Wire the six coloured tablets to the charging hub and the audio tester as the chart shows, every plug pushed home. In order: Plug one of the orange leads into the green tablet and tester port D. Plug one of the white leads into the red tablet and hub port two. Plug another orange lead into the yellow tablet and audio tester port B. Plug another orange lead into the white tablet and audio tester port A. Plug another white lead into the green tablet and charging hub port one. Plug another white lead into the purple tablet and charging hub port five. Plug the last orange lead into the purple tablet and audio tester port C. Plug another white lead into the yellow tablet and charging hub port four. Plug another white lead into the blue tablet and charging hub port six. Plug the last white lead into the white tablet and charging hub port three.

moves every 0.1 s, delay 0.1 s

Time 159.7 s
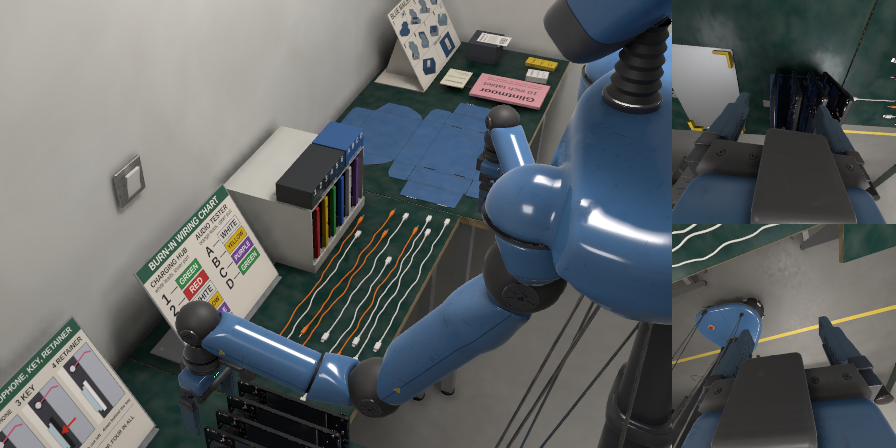C538 R598800660500600500551500586094e614766586 L443800497500600500551500586094e518757475

hold
R493497495501500502500 L505497503501500502500
R483493487503500506500 L512493508503500504500
R474490479506500509500 L520489512504500507500
R467487472507500512500 L527485516505500509500
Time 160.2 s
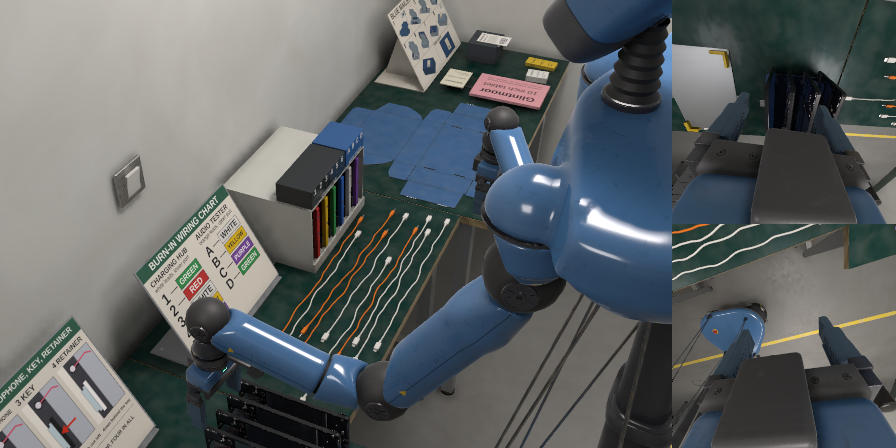C538 R593798657494600503551500586094e614767583 L446798500495600503551500586094e521759475

R463484468507500513500 L531484518506500510500
R463484468507500513500 L531483519507500511500
R464485467507500512500 L531483520507500511500
R464484467507500512500 L531484520507500511500
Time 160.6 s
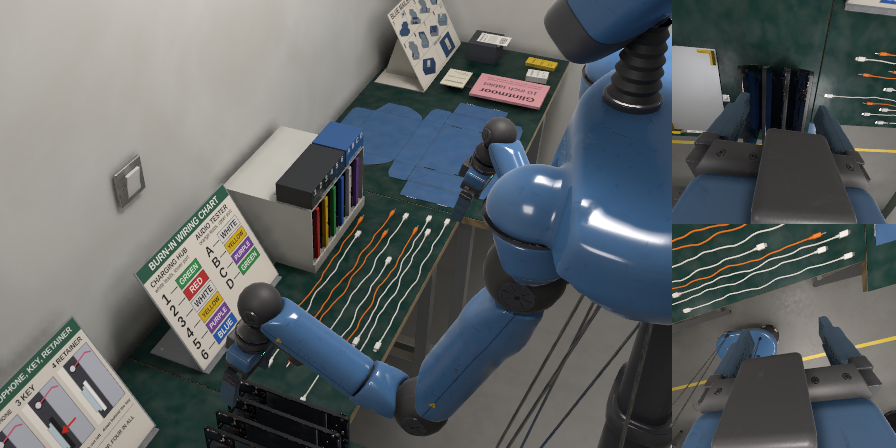C538 R577791642476596515551500586094e616771569 L460790508479597512551500586094e537767473

R464484466506500512500 L531484520507500510500
R466484465506500511500 L531483520507500510500
R467483464506499511500 L532483520507500511500
R467482464506499511500 L532483519507500511500
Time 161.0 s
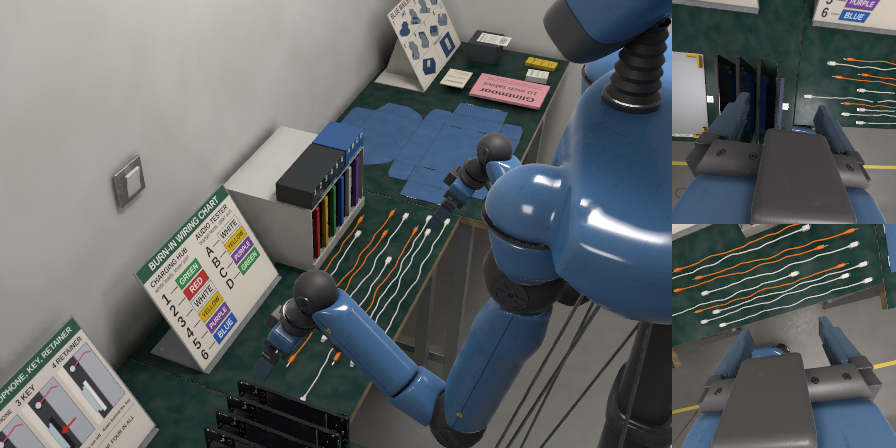C538 R561784627460589524551499586094e620773555 L474783517463590522551500586094e552771469

R468482464505500510500 L532483519507501511500
R469483463505500510500 L531484520506501511500
R469483463505500510500 L530484520506500510500
R469483463505499509500 L529485518507500510500
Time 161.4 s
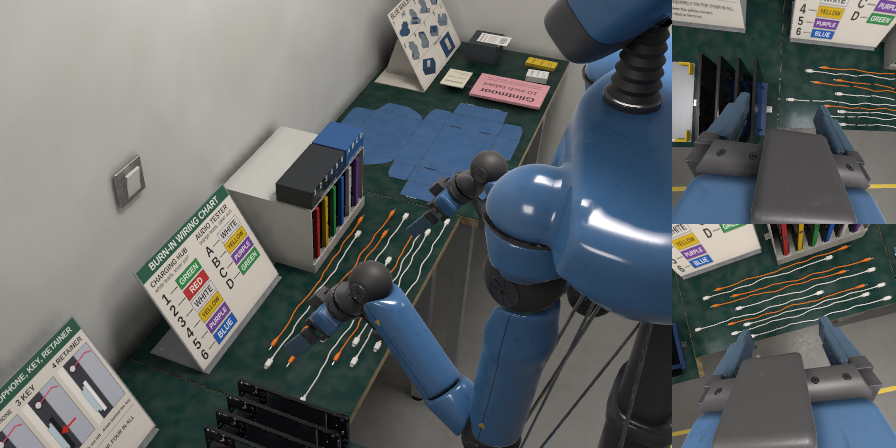C538 R547776610448579532551500586094e628772547 L488775526448580530551501586094e565773462

R473485468504499508500 L524488515506500508500
R480488476503500506500 L517491511504501506500
R488494486502500504500 L509494507502501504500
R495498495 L503498503501500501500
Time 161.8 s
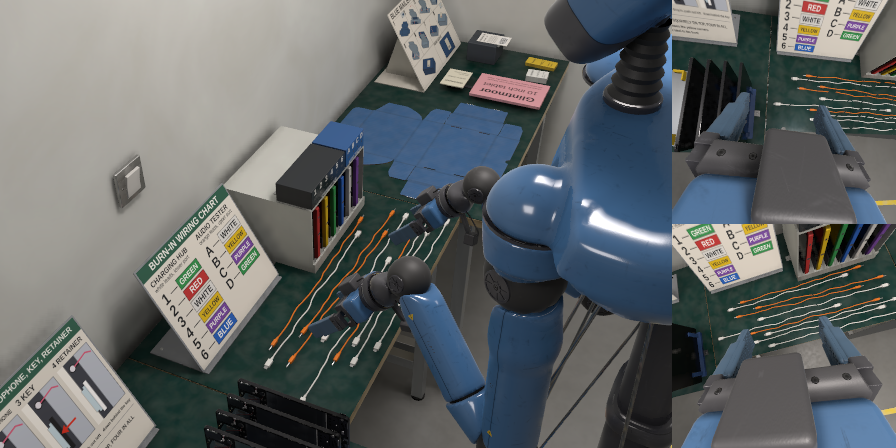C538 R537770598440571536551500586094e633772548 L497770531439571536551500586094e570772455

hold
hold
hold
R500500500 B500498500
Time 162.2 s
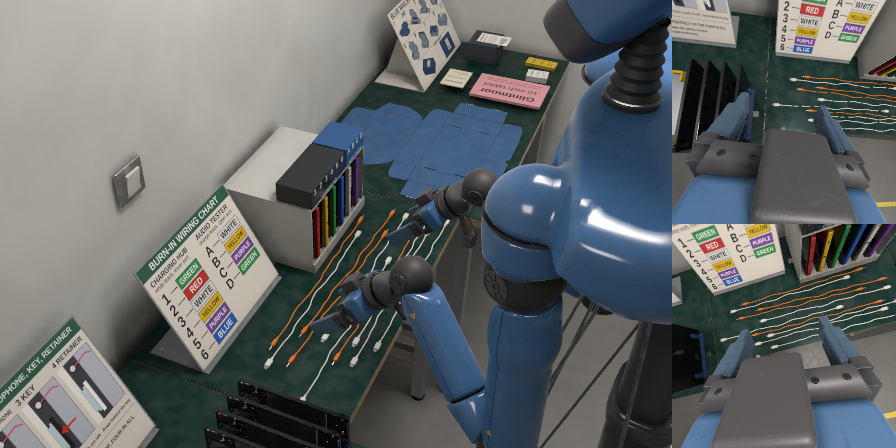C538 R536770597439571536551500586094e634771548 L498770532439571536551500586094e570772455

B501492501
B503484503
B504475504
B505468505
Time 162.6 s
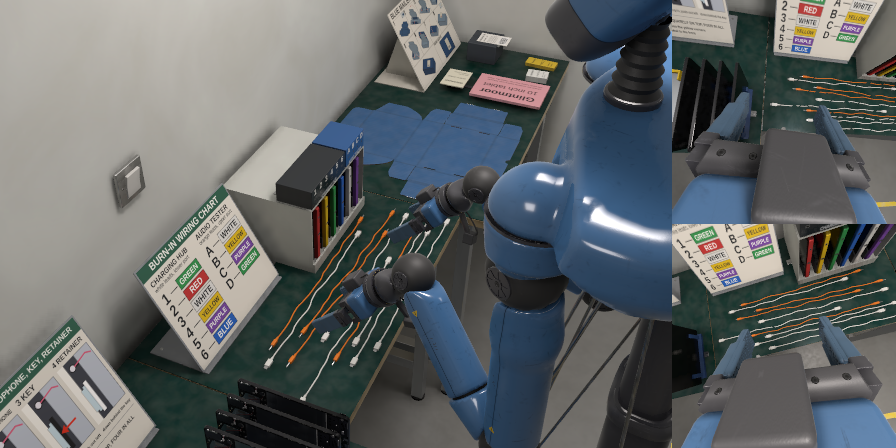C538 R537770600439571536551500586094e635771551 L499770535439571536550499586094e572772458

B506461506
B507455506
L501500501 B508450507
B509447508
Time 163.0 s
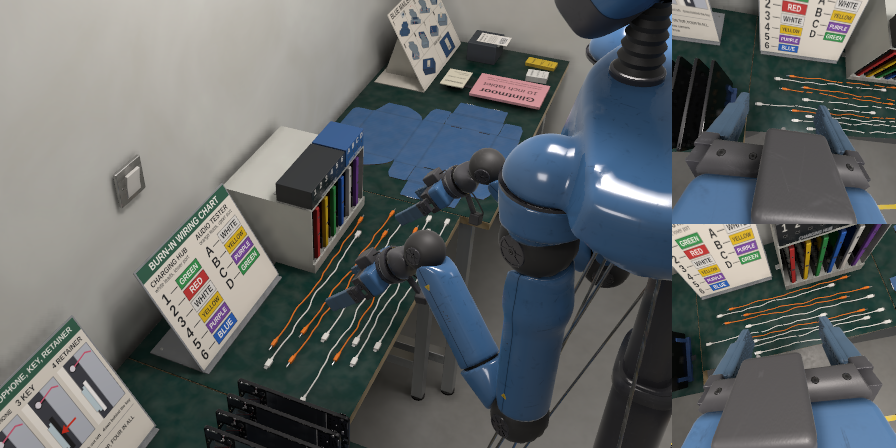C538 R543770617438571535549500587094e640771568 L505770551438571535549500587094e579772473

B509443509
B510441509
B510440509
B510439509
